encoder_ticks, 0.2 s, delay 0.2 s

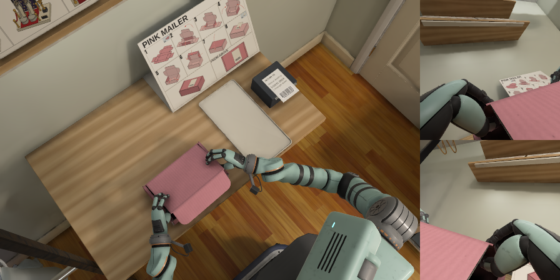R joints 30 24 -29 112 11 -26 60, 540 -6 966, 51 71 -48, 65 4 76, 4, tips 12 29 103, 18 44 103, 3 48 105. L joints 20 51 -20 115 22 -7 59, 536 169 965, 54 -70 -48, -65 2 -76, 4, tips 12 -29 103, 18 -43 103, 3 -48 104. Torso joints 218. Base. Camera 217 257 2222, 28 -23 -93, -64 -77 0
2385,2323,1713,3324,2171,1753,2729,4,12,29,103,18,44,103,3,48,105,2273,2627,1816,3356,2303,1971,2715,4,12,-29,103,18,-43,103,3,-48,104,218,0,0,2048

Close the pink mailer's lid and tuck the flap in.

2403,2336,1712,3329,2205,1725,2744,0,12,32,103,18,44,102,3,46,104,2285,2638,1818,3366,2327,1931,2737,0,12,-32,103,18,-43,104,4,-46,104,218,0,0,2048
